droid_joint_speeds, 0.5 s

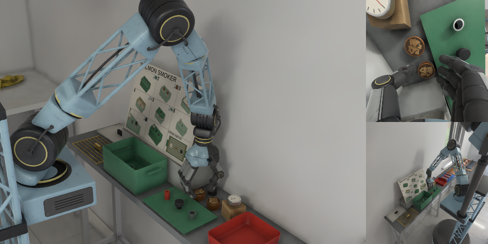R joints 35 41 37 122 -48 35 -127, 588 -56 55, -4 -3 -100, -96 27 3, 53, tips 0 -39 176, 30 37 178, 0 37 178, -30 37 178. Torso joints 561. Camera -201 -1145 929, 49 76 -42, 85 -53 3

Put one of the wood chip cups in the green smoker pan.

[-0.04, 0.09, -0.05, -0.03, -0.06, -0.03, 0.00, 0.68, 0.000, 0.000, 0.000, 0.000, -0.001, 0.000, 0.000, -0.001, 0.000, 0.000, -0.001, 0.000, 0.000]
